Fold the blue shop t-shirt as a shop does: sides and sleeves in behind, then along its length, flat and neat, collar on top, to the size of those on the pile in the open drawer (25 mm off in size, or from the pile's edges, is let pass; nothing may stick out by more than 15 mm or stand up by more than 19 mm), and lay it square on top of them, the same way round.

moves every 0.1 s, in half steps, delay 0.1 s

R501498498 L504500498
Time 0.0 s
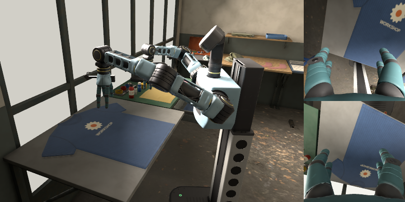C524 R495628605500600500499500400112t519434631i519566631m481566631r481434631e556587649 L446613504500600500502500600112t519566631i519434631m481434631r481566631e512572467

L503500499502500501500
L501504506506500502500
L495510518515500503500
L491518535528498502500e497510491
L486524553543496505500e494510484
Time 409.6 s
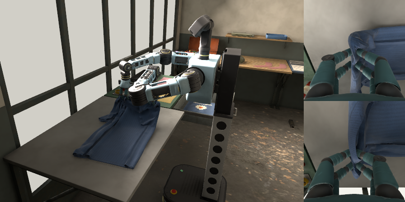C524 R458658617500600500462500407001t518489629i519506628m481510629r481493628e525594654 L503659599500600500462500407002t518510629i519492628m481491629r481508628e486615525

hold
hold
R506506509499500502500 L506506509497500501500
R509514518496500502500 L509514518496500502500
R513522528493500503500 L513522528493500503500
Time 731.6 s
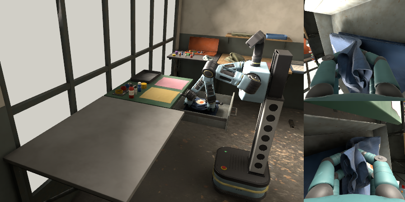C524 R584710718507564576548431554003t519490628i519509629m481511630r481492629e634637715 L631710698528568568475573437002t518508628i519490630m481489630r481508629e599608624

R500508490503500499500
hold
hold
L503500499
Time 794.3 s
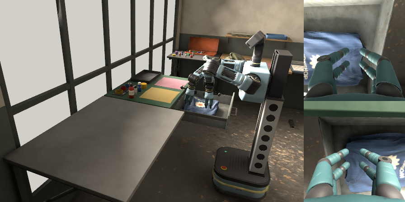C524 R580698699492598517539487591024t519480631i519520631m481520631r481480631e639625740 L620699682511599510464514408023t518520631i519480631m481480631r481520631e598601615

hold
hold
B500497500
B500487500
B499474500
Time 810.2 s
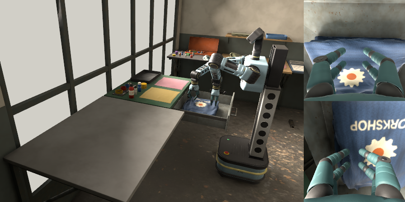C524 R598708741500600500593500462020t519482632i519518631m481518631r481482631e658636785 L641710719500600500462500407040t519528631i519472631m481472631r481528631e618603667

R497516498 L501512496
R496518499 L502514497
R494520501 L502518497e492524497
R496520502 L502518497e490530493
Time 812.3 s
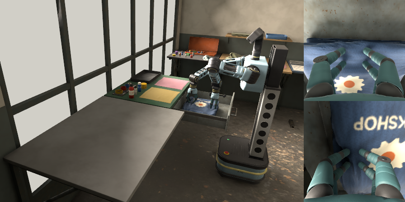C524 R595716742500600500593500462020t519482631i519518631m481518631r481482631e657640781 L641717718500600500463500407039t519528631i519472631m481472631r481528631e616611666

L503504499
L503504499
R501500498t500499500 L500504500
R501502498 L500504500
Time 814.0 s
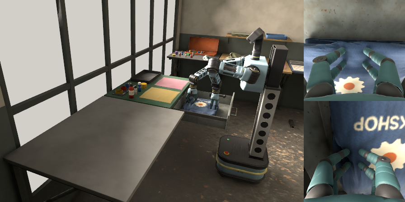C524 R595717742500600500593500462015t519483630i519515630m481515630r481486630e657640781 L641718718500600500463500407040t519528631i519472631m481472631r481528631e616611667

Rt500502500i500496499m500496499r500504499
Ri500499500r500501501
Rm500500501r500500501 Lm500500501
Lt499501500
Rt500499501i500501500m500501501r500499500
Ri500503501m500503501r500497501
Rt500493501i500509501m500510501r500490501 Lr500500499
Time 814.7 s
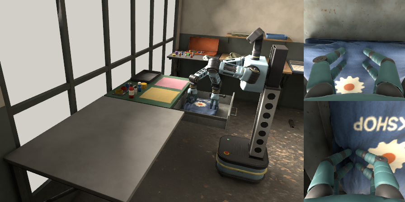C524 R595717741500600500593500462009t519486630i519511630m481511630r481490630e657640781 L641718718500600500463500407040t518528631i519472631m481472632r481528631e616611667

R500498500t500493501i500510501m500511501r500489501 Lm500500499
Rt500493501
Rt500495500
R502500501t500496500 Lt501500501
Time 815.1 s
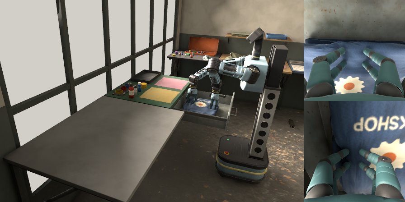C524 R595717742500600500593500462025t519479631i519520631m481521631r481480631e657640781 L641718718500600500463500407040t518528631i519472631m481472631r481528630e616611667

Rt500496500i500502500r500498500 Li500498501m500499500r500500501
R502500501t500497500m500502500r500498500
R499500502t500497500i500503500r500497500 Lr500499501
Rt500497500i500503500m500503500 Li500499500
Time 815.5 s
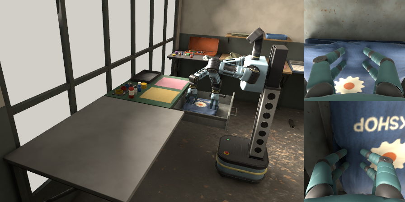C524 R595717742500600500593500462030t519475631i519522631m481522631r481478631e657640781 L641718718500600500463500407040t519528632i519472632m481472631r481528631e616611667

R497498501t500497500i500504500m500503500r500497500 Lt500501500
R496498502t500497500i500504500m500503500r500497500 Lt500501499
R496498502i500502500
R496500502t500501500
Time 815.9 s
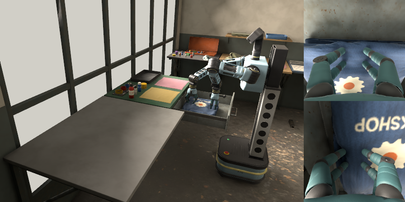C524 R594717742500600500593500462038t519472631i519526631m481525631r481475631e657640780 L641718718500600500463500407040t519528631i519472631m481472631r481528631e616611667

Rt500501500i500498500m500498500r500502500
Rt500505500i500493499m500493499r500507499
Rt500508498i500488497m500487497r500512497
Ri500490498 Lr500500499
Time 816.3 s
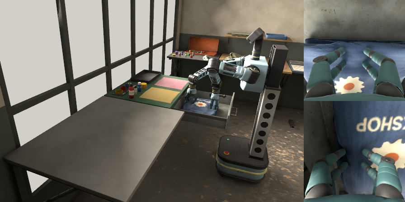C524 R594717742500600500593500462032t519475631i519523630m481522631r481478630e657640780 L641718718500600500463500407040t519528631i519472631m481472631r481528631e616611667

Rt500504499i500494499m500494499r500506499 Lm500500501
Rt500501501i500498501m500499501r500501501
Ri500500501m500502501r500499501 Lt499500501
Rm500502501r500498501 Li500499499
Rr500499501
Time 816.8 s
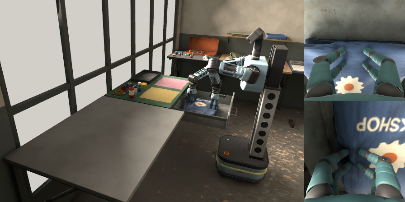C524 R594717742500600500593500462022t519480630i519518630m481515630r481484630e657640780 L641718718500600500463500407040t518528631i519472631m481472632r481528630e616611667

Rr500499501
R502496501i500500501m500501501r500498501 Li500499500m500500499r500500501
R502494501t500499501i500501501m500503501r500497501 L500500500499502502500e496510492
R502494501499500497500t500495501i500506500m500509501r500492501
Ri500507500m500509501r500491501 Lt501501500i500499501
Rt500496500
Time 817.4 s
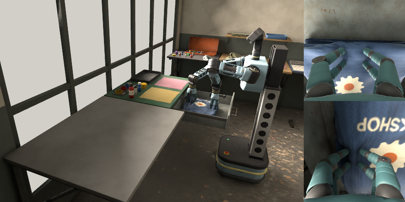C524 R594716742500600500593500462028t519477631i519522631m481521631r481480631e657640779 L641718718500600500462500407040t518528632i519472630m481472631r481528631e616613666

R503498499500500500500r500496500 Lt501501499
Ri500501500
hold
Rt500497500i500502500m500503500r500497500
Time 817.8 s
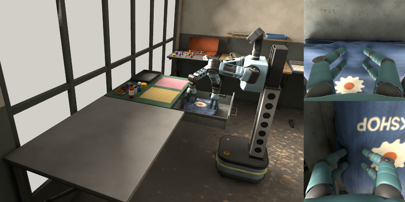C524 R594716742501600500593499462035t519475631i519526631m481525631r481475631e657640780 L641718718499600500462500407041t519528631i519472631m481472631r481528631e615613666

hold
Ri500502500 Lt499500500i500500501
Rr500499500 Lt499500501
Rt500499500i500502500m500502500r500498500 Lm500500501
R501496498
Rr500499500 Li500500499r500500499
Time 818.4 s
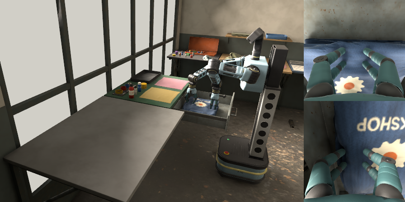C524 R594716742501600500593499462041t519471631i519528631m481528631r481471631e657640780 L641718718500600500462500407040t518528631i519472632m481472631r481528631e615613666

hold
R502494501 L503498499m500500499
R502492501 L503494499
R503486499 L503488499
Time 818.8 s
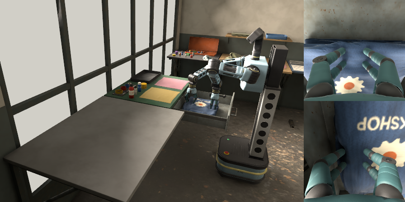C524 R594716742501600500593499462041t519471631i519529631m481529631r481471631e657640780 L641717718499600500462500407040t518528631i519472631m481472631r481528631e615613666

R506480499 L501482498
R508472496 L499476497
R508468491 L499472494
R508468481 L496470488r500500501
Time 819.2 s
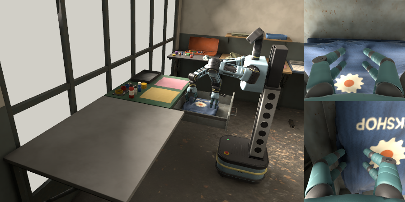C524 R594712742501600500593499462041t519471631i519529631m481529631r481471631e657638781 L640714717499600500462500407040t518528631i519472631m481472631r481528630e616611664

R505470475 L493470481
R504474469 L491474474
R501478467 L490480472
R501486474 L494486477
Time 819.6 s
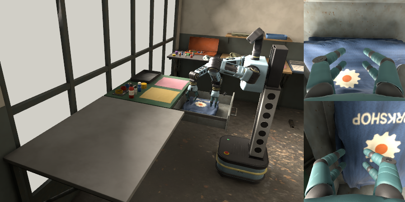C524 R595708737501600500593499462041t519471631i519529631m481529631r481471631e656636780 L639710714499600500462500407040t518528631i519472631m481472631r481528631e616607659

hold
R500496493 L500496493
hold
hold
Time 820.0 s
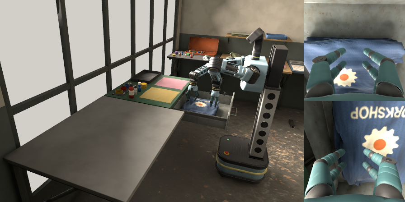C524 R594707735501600500593499462041t519471631i519529631m481529631r481471631e656636778 L638709712499600500462500407040t518528631i519472631m481472631r481528631e615607657

hold
Rt500497500i500502500m500502500r500497500
R501500498498500499500t500495500i500505500m500505500r500495500
R499500497497500498500
R501502496495500497500t500495500i500505500m500505500r500495500
R501502496495500497500t500496500i500505500m500504500r500496500
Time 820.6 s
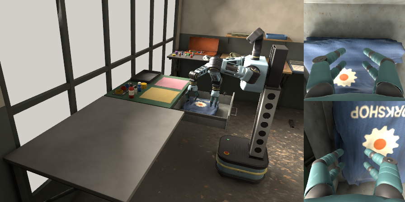C524 R594707735501600499593498462050t519467631i519533631m481533631r481467631e656636777 L638709712499600500462500407040t518528631i519472631m481472631r481528631e615607657

R501502496495500497500t500495500i500506500m500506500r500494500
R501502496496500495500t500496500
R499502494496500495500t500495500i500505500m500506500r500494500
R499504494496500495500t500496500i500504500
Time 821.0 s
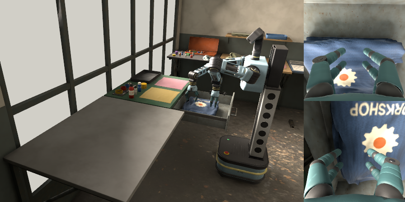C524 R594708734504600496593495462061t519461631i519538631m481538631r481462631e655637775 L638709712499600500462500407040t518528631i519472631m481472631r481528631e615607657

R499504494495500497500t500495500i500506500m500506500r500494500
R501504496495500497500t500496500
R499504497495500497500t500495500i500506500m500506500r500494500
R499506497495500497500t500496500
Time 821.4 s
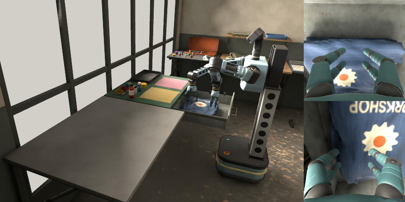C524 R593708733506600494592492463072t519456631i519544631m481544631r481456631e655638773 L638709712499600500462500407040t518528631i519472631m481472631r481528631e615607657

R499506497495500497500t500495500i500506500m500506500r500494500
R499506497495500497500t500496500r500496500
R499506497495500497500t500495500i500506500m500506500r500495500
R498506499r500496500
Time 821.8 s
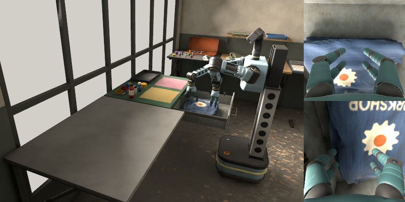C524 R593710733509599491592489463084t519450631i519550631m481550632r481450631e655639771 L638709712499600500462500407040t518528631i519472631m481472631r481528631e615607657

R497508501497500498500t500495500i500506500m500505500r500494500
R496508502497500498500
R496510502497500498500t500494500i500505500m500505500r500494500
R496510502497500498500
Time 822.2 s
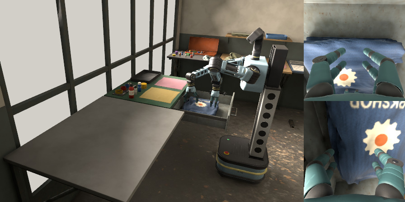C524 R592711733510599489592486463095t519445631i519556632m481555632r481445631e655640769 L638709712499600500462500407040t518528631i519472631m481472631r481528631e615607657

R496510502t500495500i500505500m500506500r500495500
R496508502498500499500
R497508501t500495500i500505500m500505500r500495500
R499508502
